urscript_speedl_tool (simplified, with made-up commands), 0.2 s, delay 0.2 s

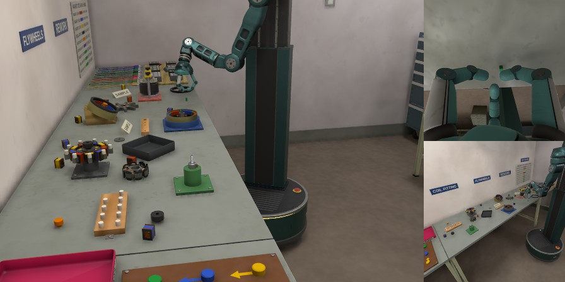R -153 484 2104, 0 100 -1, 42 1 91, 23, tips 0 -20 136, 17 10 137, -17 10 137. Base. Camera 1321, -1 34 94, 100 2 0

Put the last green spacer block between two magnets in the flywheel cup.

speedl(in_tool([0.000, 0.000, 0.000, 0.00, 0.00, 0.00]), a=5)
rq_move(215)
set_thumb([0.000, 0.000, 0.000])
set_index([0.000, 0.000, 0.000])
set_middle([0.000, 0.000, 0.000])
set_base([0.003, 0.000, -0.01])
